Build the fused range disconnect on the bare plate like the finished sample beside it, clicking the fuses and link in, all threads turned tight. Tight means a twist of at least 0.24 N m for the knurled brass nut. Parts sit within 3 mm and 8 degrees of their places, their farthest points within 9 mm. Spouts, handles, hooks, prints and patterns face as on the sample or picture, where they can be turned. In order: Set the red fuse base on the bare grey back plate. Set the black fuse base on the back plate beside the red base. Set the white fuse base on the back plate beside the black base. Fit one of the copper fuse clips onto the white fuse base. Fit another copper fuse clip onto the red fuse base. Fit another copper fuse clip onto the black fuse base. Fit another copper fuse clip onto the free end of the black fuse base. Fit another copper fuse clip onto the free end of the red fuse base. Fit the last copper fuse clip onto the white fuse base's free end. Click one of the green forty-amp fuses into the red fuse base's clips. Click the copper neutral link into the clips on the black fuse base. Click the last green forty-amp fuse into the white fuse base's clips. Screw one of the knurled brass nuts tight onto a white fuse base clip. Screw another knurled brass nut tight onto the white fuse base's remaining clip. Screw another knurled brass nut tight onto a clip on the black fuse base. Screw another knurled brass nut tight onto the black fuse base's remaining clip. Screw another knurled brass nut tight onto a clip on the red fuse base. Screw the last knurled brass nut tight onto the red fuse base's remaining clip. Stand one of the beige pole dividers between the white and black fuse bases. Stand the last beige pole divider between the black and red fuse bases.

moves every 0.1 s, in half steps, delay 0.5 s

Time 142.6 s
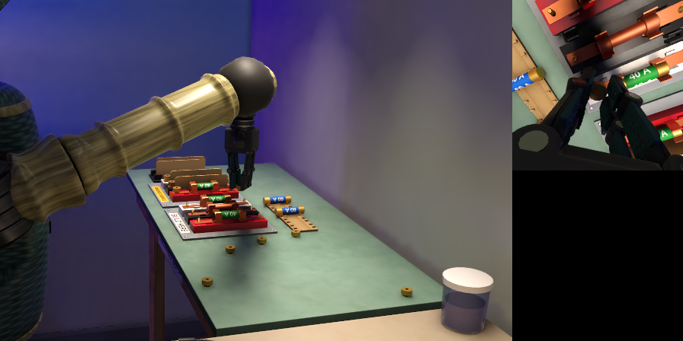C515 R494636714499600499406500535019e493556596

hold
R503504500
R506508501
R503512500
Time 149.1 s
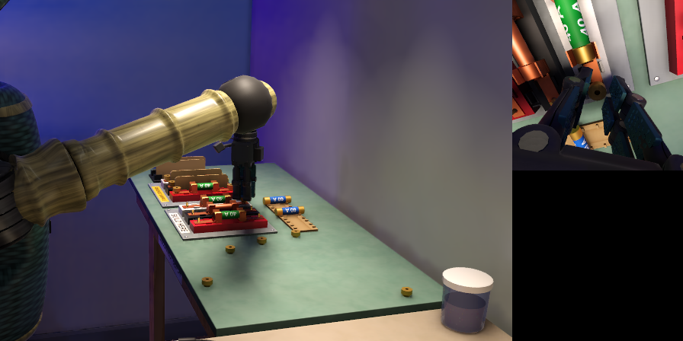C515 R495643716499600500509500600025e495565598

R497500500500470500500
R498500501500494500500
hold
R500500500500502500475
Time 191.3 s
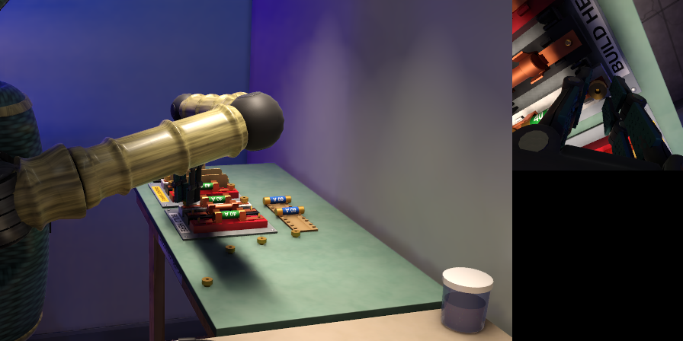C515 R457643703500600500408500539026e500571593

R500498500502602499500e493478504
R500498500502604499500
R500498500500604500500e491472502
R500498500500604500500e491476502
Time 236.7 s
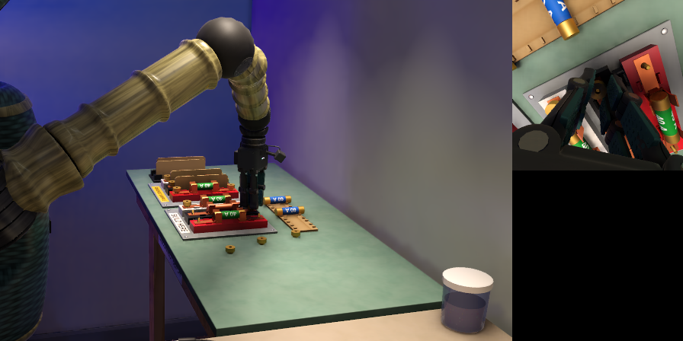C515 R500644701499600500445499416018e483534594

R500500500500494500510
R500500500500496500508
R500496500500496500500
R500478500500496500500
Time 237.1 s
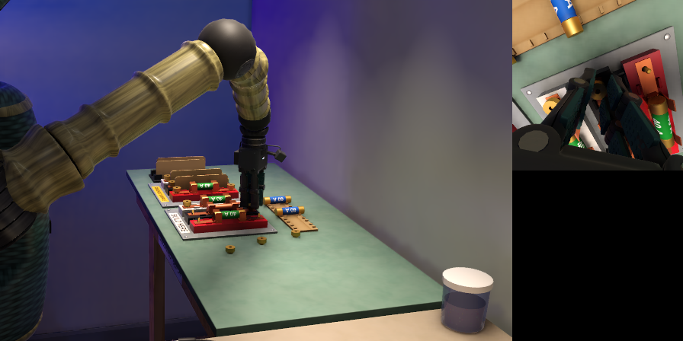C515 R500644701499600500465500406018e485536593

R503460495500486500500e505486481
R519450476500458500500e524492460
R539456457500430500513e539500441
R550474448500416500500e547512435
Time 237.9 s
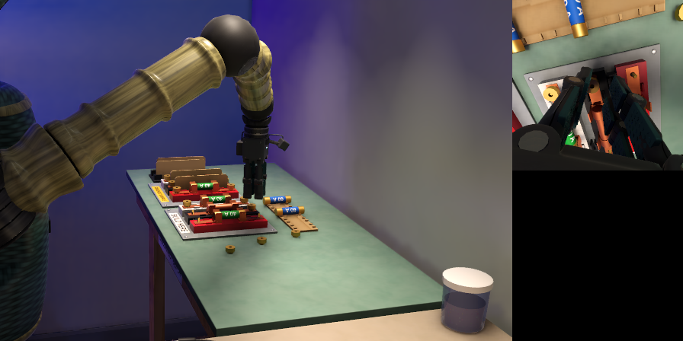C515 R506633694500600500503500400036e490534585

R546510452500410500500e538532445
R544522453500412500500e536536449
R539532457500416500500e534542456
R531544466499426498500e530546467
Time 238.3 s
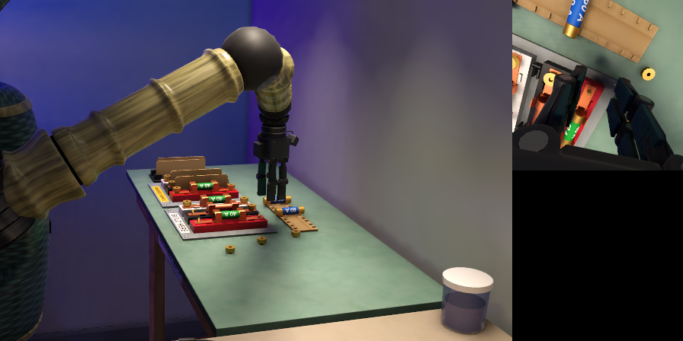C515 R515633685500600499559500420039e500539572

R522546479499440498500
R511540488500458500500
R502532496500474500500
hold
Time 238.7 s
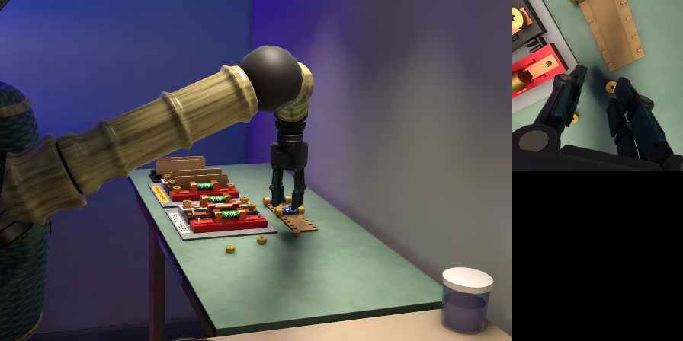C515 R524637674500600500596500473039e508547560

R500504500
R500500500500500500500
hold
hold
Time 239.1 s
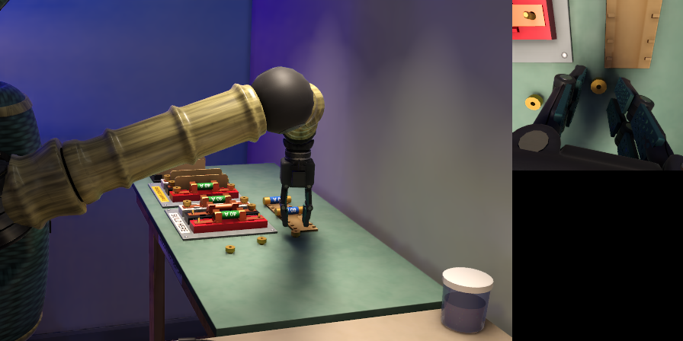C515 R528646671500600500600500507039e511554558

R499506498498504501500
R500512497498506501500
R502518499
R502518499500500500475e504514499
R500512500
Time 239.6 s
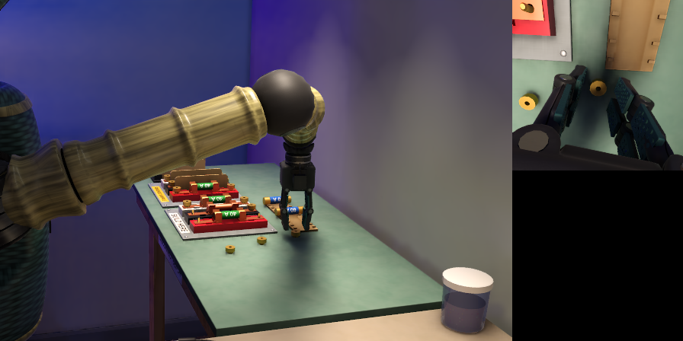C515 R528647671500600500600500508039e511555558

R500506500
hold
hold
hold
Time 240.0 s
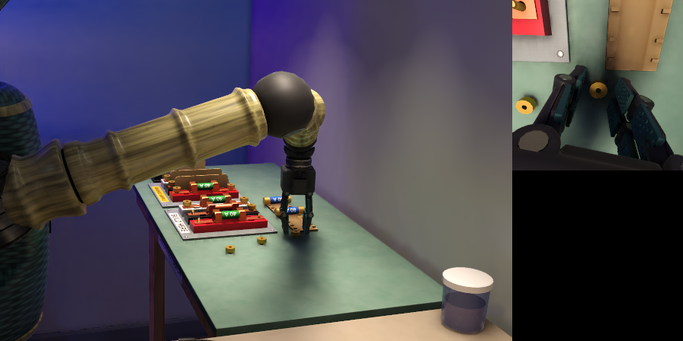C515 R528650671500600499600500506038e512556558

R498500501500500500494
hold
hold
R500500500
R500490500500496500500
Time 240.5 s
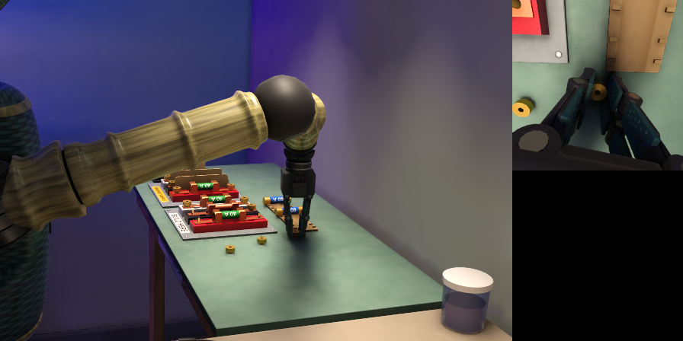C515 R528651671500600500600500506019e512557558

R498470501500488500500
R485448504500468500500e496482493
R465432508500440500500e495478491
R449436514500420500500e495482497
R439450517500412500500e495490504
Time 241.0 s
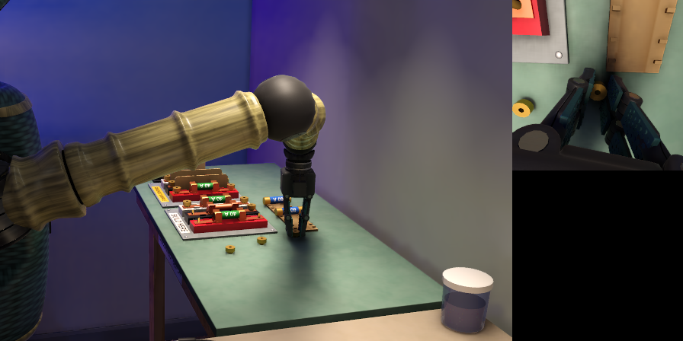C515 R528650671500600500600501507019e512557558

R433468520498410501500e498500510
R430480519498410501500e499506511
R430488519498410501500e499510514
R432494518500408500500e500514518
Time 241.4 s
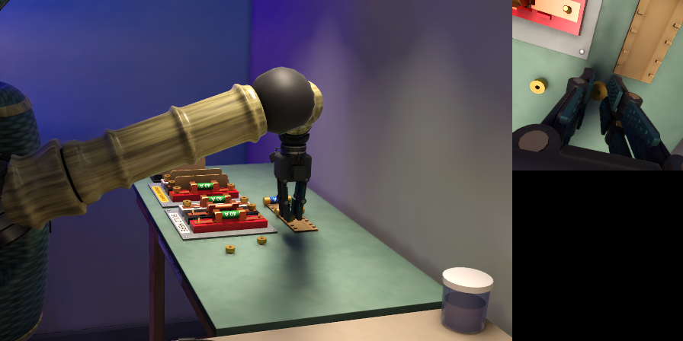C515 R520636673500600500585500553019e511552557

R434496518498408501500e500516518
R434498518498410501500e500516521
R434500518498410501500e500518521
R434500518500410503500e498518523
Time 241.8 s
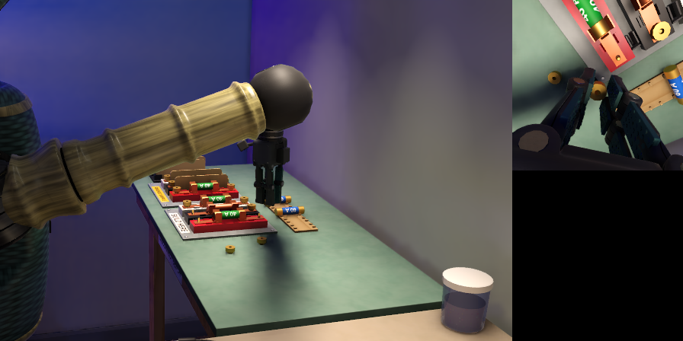C515 R505632677501600500531500595019e510553559

R432502518500410503500e496518527
R429502518500408500500e496520529
R426500520500408500500e493518535
R423504520498412501500e491518536
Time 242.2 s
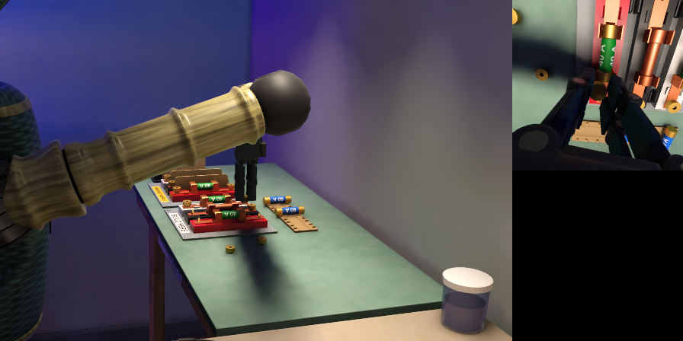C515 R491632681501600500464501593019e510556564

R427514519498420501500e490518537
R436526517500432500500e491524536
R453530513501448502500e495526528
R474530506500466503500e498524517
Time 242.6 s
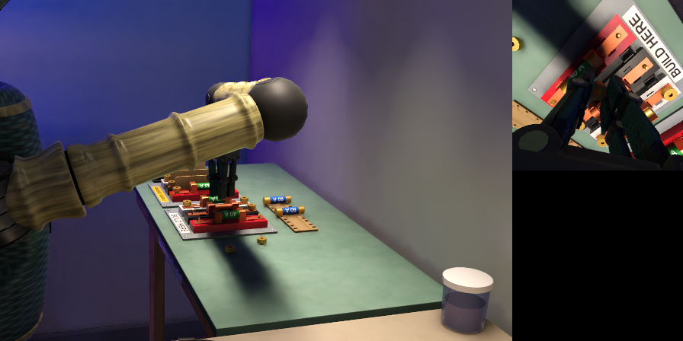C515 R477632684501600500417500556019e509560570

R491522502500480500500e501516507
R497510500500492500500
hold
hold
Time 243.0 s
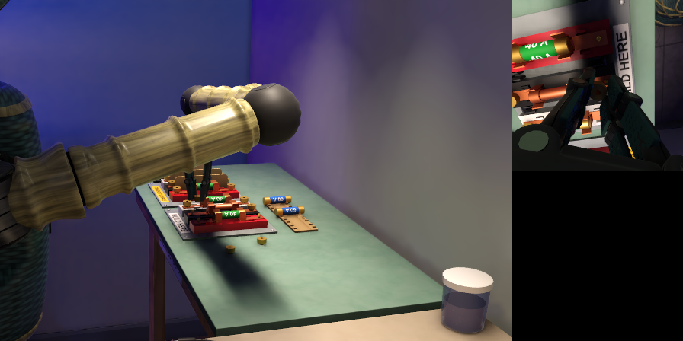C515 R463637688501600500400501507019e507565578

hold
R500502500
R502504499
R502508499
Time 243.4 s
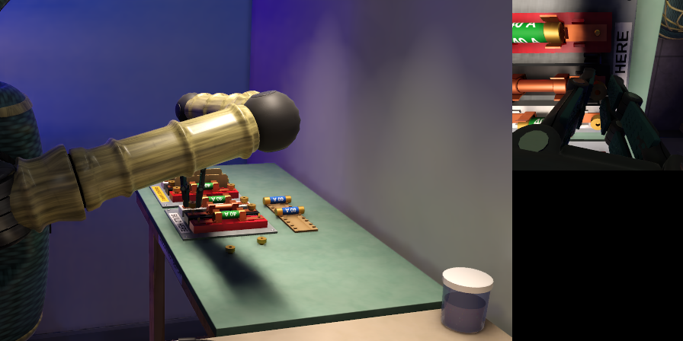C515 R462640688500600500400500498019e507567579

R500510500
R498512501
R498512501500508500490
R500508500502544499500e500498500
R500502500502582499500e497486500
R500500500502598499500e493478504
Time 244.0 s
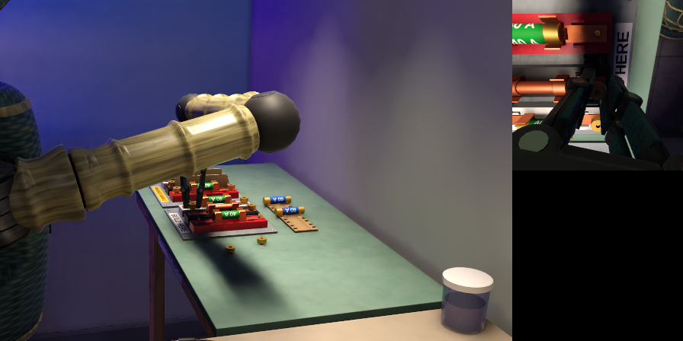C515 R462641688500600500400500499019e507568579

R500500500502602499500
R500500500502604499500e491472502
R500500500502604499500
R500500500502602499500e491474502
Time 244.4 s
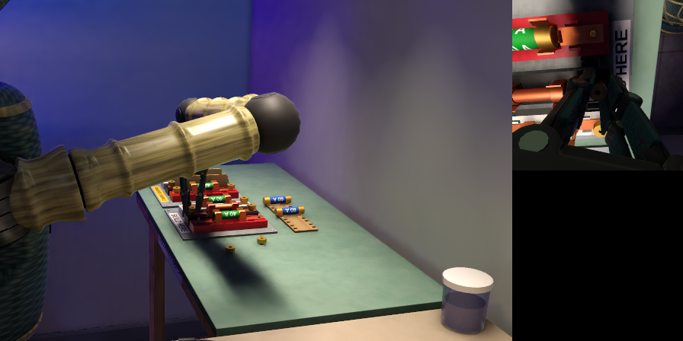C515 R462643688500600500405500530018e507567579

R500500500502602499500
R500500500502602499500e488470502
R500500500502580499500
R500500500502552499500
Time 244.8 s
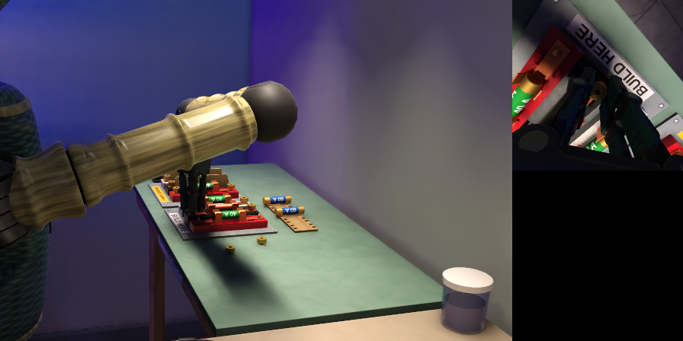C515 R462643688500600500453500588018e505561579

R500500500502538499500e494486502
R500500500503536497500
R500500500503536497500e496490501
R500500500502534496500
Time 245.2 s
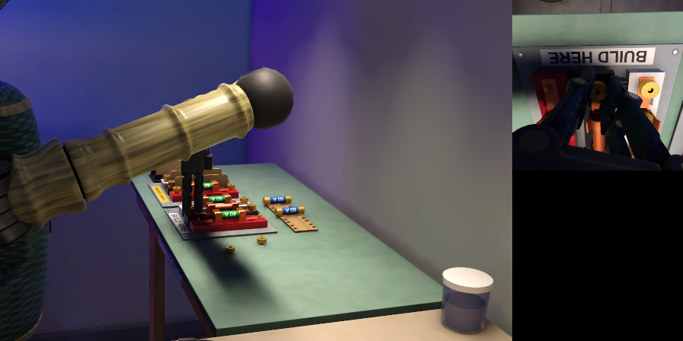C515 R462643688499600500522501598018e503555580

R501500502500538497500
R501500502502564499500e487476506
R501500502503592497500e483466504
R501498502502606499500
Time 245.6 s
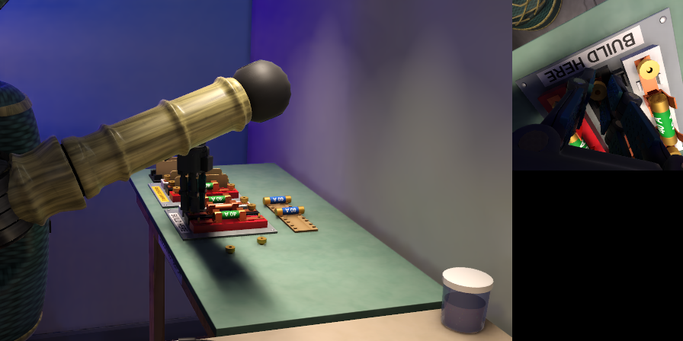C515 R462643688499600500545500589018e502552580

R501498502502608499500e474456509
R501498502500608497500
R501498502502608499500e468454511
R503498500500608497500
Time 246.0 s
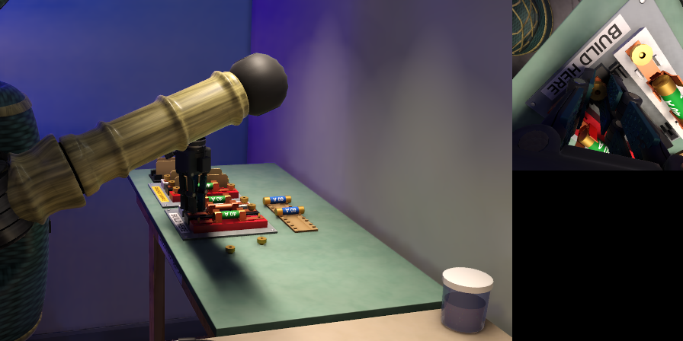C515 R462643688499600500578500563018e499548581

R503498500500608497500e462450514
R503498500503610497500
R503498500503612497500e453448518
R503498500500614497500
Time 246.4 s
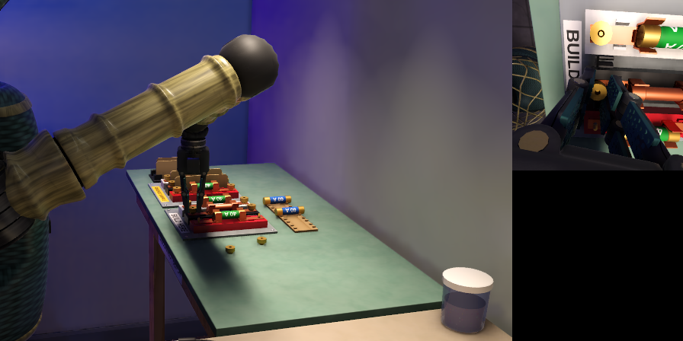C515 R462643688499600500599501487018e493538583

R503496500502614499500e441446520
R503496500503618497500
R503496500502618499500e428446526
R504496502500608497500
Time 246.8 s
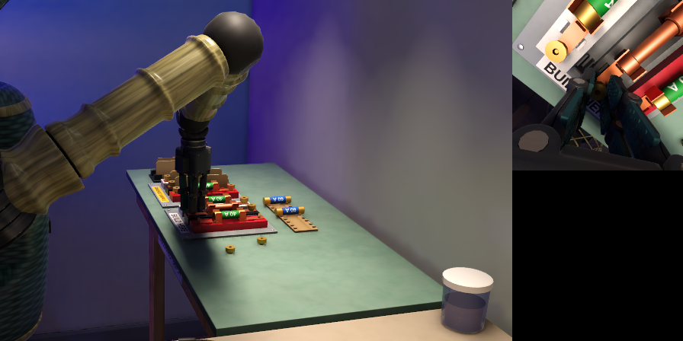C515 R462643688500600500558501419018e485528586

R506496501502564496500e456470516
R506496501502522496500
hold
hold
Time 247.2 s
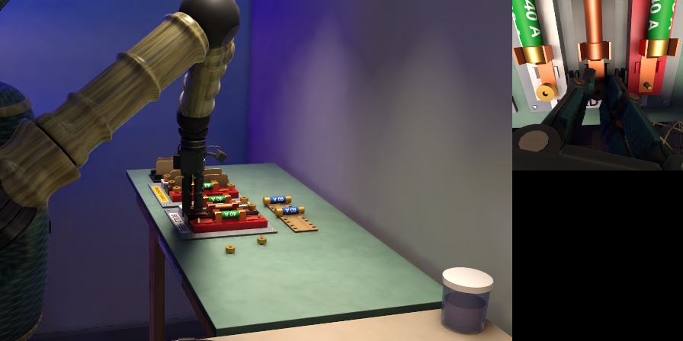C515 R462643688499600500475500403018e472517591

R501494502499452498510
R498494501499406498507e552532478
R500496500500390500500
R499500498500388500500e562548477
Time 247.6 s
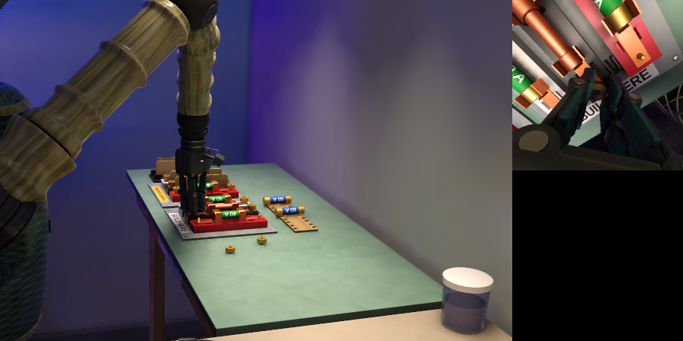C515 R462644688500600500439500421018e467514593

R498500501500388500500
R500502500499388498500e553552482
R500502500499390498500
R500502500498388501500e545554486
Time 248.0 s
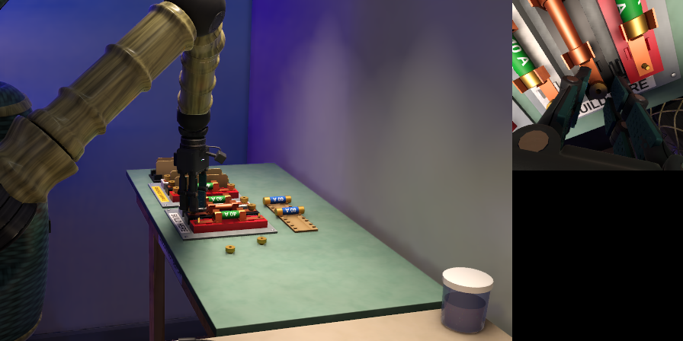C515 R462643688500600500479500402025e476519589

R500500500498388501500e544554484
R500500500498390501500e538550486
R500500500500392500500e532546489
R497500500500394500500e529544488
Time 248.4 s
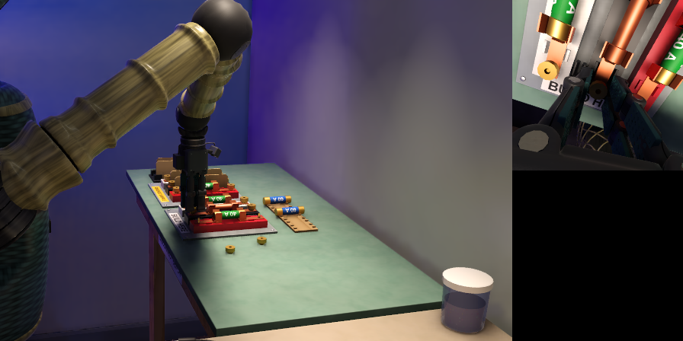C515 R462643688501600500567500426025e487530585

R497502500497394500500
R500500500497394500500e522540495
R498498501500394500500
R500500500500394500500e521538491
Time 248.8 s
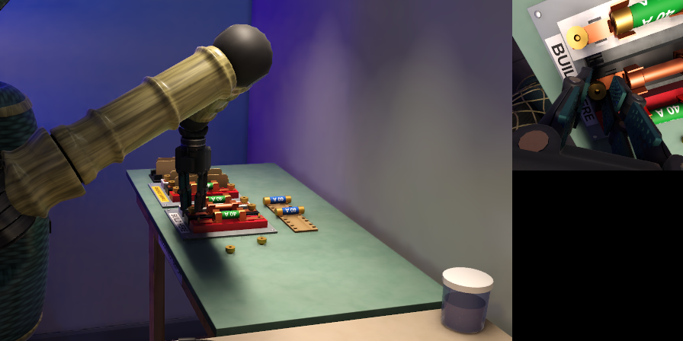C515 R462642688500600500600500500025e496541582

R500500500500394500500
R500502500498394501500e518538493
R500500500498394501500e516540497
R500500500500394500500e513536497
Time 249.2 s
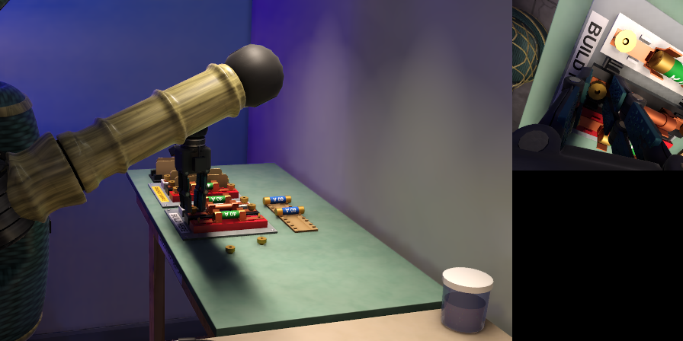C515 R462642688500600500570500572025e500549581

R499500498500394500500
R497500500500396500500e508528501
R498500501499398498500e510530499
R500502500498400501500
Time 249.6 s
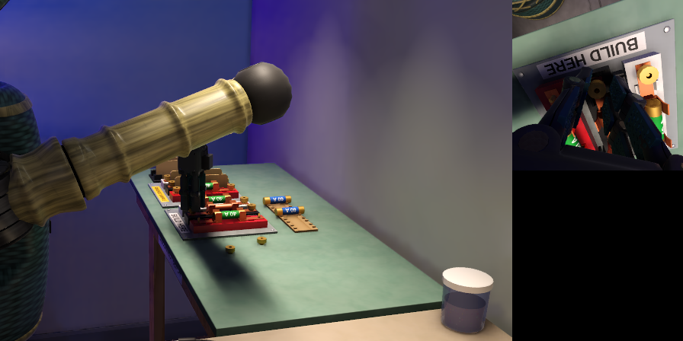C515 R462642688500600500507500600025e504558579

R500500500498410501500e506522501
R498500501500446500500
R500500500
hold
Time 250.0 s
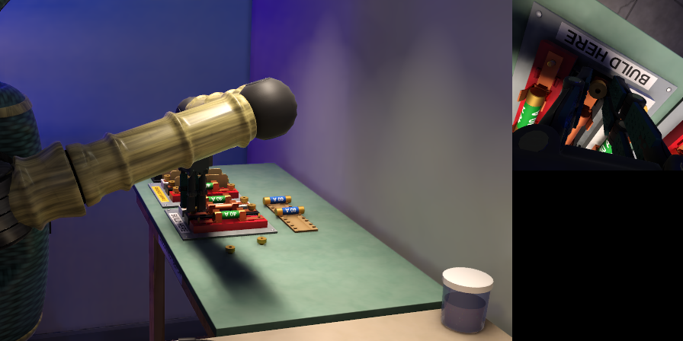C515 R462642688500600500434500575025e506564579

R499500498500500500500
R500500500
hold
R500500500500510500475
